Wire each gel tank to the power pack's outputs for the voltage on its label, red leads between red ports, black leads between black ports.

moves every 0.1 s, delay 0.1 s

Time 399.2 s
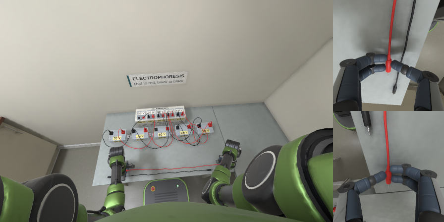C557 R604747291499600502493498600006t500487628i512511630m488511630e554656246 L428747281499600502508502400007t500513628i512489630m488488630e449655223

hold
hold
R500492499504500500500 L500492499504500500500
R498485500507500501500 L500485500507499499500
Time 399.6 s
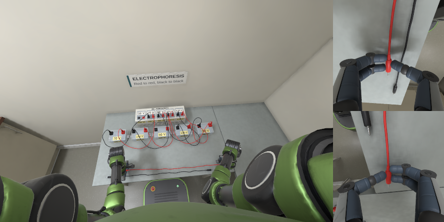C557 R604747291499600502493498600006t500487628i512510630m488511630e554656245 L428747281499600502508502400007t500513628i512489630m488488630e449655222

R486481506510502505500 L503479507511497496500
R472481514511505510500 L506478517512494491500
R458482521511507515500 L509477526513492487500
R451483526511508518500 L509478532513491484500
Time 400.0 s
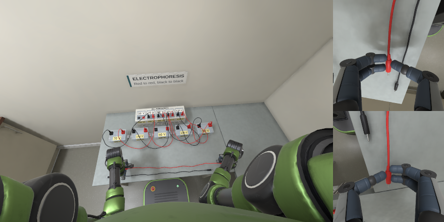C557 R600742293495599511496488599006t500487628i512510630m488511630e550656242 L429741284503599512511512401007t500513628i512489630m488488630e451654218

R448484528510508519500 L509479535513491483500
R448484529510508520500 L509479535513490483500
R448484528510508520500 L510479534513490483500
R448484527510508520500 L510479534514490483500
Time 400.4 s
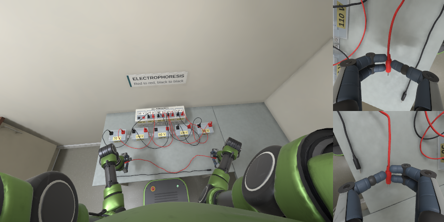C557 R583736303477594524508477597006t500487628i512510630m488511630e549656239 L433734295519594528525523406007t500513628i512489630m488488630e452655221

R447484526510508520500 L510480534514491483500
R447483527510508520500 L509481535514491483500
R447482527510508520500 L509481537514491483500
R447482527510508520500t500504498 L509481539513490483500
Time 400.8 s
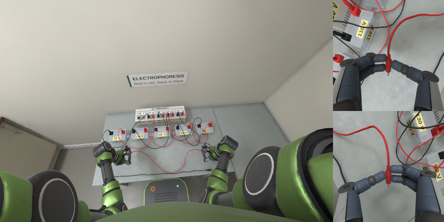C557 R565730312460584537523470592006t500487628i512510630m488511630e548656237 L437727308533583545540531414007t500513628i512489630m488488630e452655225

R446481526510509521500 L510480541513490483500
R446481526510509521500 L510479542513490482500
R446481526510510521500 L511477541514490482500
R447482526510510520500 L510475541514490482500t500496498
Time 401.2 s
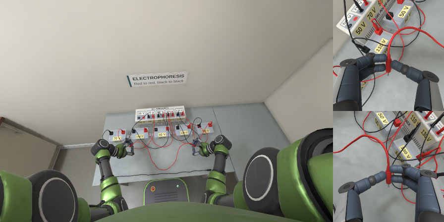C557 R547724322447568551540467586006t500488628i512511630m488511630e549655234 L440720322542568561556533424007t500513628i512489630m488488630e449656229

R448483527510511520500 L510474541513490483500m500503499
R450483527510511519500 L510473542513490484500
R451484527510511519500 L510475544513490484500i500503499
R454486527510511519500 L509476545513490484500
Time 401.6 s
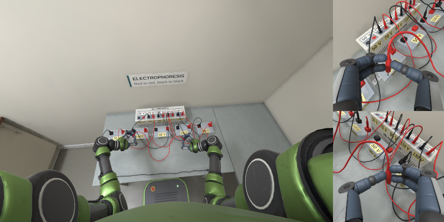C557 R529717332441549564557469576006t500488628i512511630m488511630e551655231 L444711337545548575571531437006t500512628i512489630m488488630e447656234

R456488528510512520500 L508479547512489484500t500496498
R459490529510512519500 L508482548512489484500
R461492531510512519500 L509485549512489484500
R463494532510512518500 L509487550512489484500
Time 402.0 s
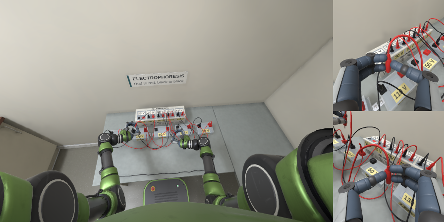C557 R513712342442528576572475564006t500488628i512511630m488511630e554655233 L447703354542529586583524451006t500512628i512489630m488488631e444656240

R464496534509513518500 L511491551512488484500
R466498534508513517500 L514495551511489484500
R471499531506512514500 L515499545509490487500
R478500525504510511500 L513500536506491490500
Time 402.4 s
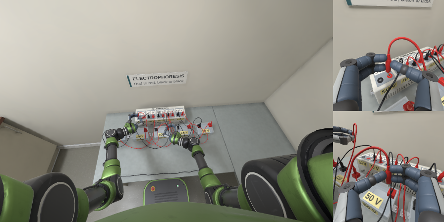C557 R501710354450507586585486551006t500488628i512511630m488511630e556656243 L450699371534509594593513465006t500512628i512489630m488488631e440655251

R487501515 L509501521503494494500t500497499m500504498
Lt500498500
L502499501t500499500i500502499m500503499
R500499498
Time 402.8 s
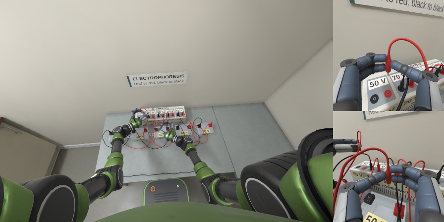C557 R495710360457500590590492543006t500488628i512511630m488511630e554656250 L454699381527501596596506473006t500512628i512489630m488489631e439653259

Lt500498499
hold
hold
R500502500 L500502499
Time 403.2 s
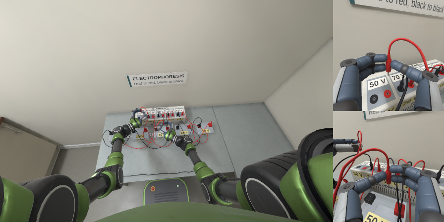C557 R495710360457500590590492543006t500488628i512511630m488511630e554656251 L453699381527501596596506473006t500512629i512489630m488489631e439653260

R500508499e500509500 L500508499e500509501
R500517499e500518500 L500517498e500518501
R500526499e500526501 L500526498e499525502
R500530499e499527503 L500530499e499526504
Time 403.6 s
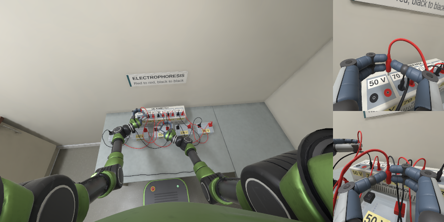C557 R495710360457500590590492543006t500488628i512511630m488511630e554656251 L453700381527501596596506473006t500512629i512489630m488489631e439653260

R500529499e499527503 L500530499e499526505
R501525499e500527500 L501525500e500526501
R501516499t500503499e501522496 L501515499e501523498
L501506499
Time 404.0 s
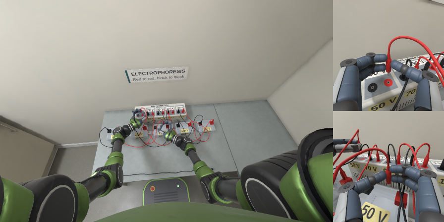C557 R495711360457500590590492543006t500488628i512511630m488511630e554656252 L453701381527501596596506473006t500512629i512489630m488489631e439653261

hold
hold
hold
hold
